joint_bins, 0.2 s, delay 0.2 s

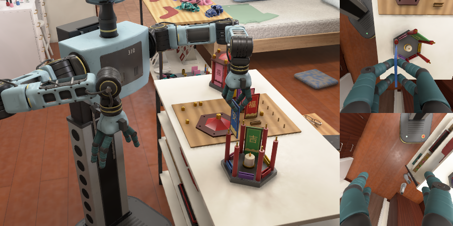R joints 120 72 -105 122 105 -97 -40, 386 -277 313, 0 0 -100, 0 100 0, 112, tips 19 -66 131, 19 66 131, -19 66 131, -19 -66 131. L joints 98 43 -85 95 -84 100 107, 494 181 307, -1 1 -100, 58 82 0, 0, tips 19 6 131, 19 -9 131, -19 -8 131, -19 7 130. Torso joints 733. Base. Camera 1118 -829 979, -58 63 -51, 74 68 -1

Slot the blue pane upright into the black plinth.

128 128 128 128 128 128 128 255 128 128 128 128 128 128 128 128 128 128 128 128 127 128 128 128 128 127 128 0 128 128 128 128 128 128 128 128 128 128 128 128 128 128 128 128
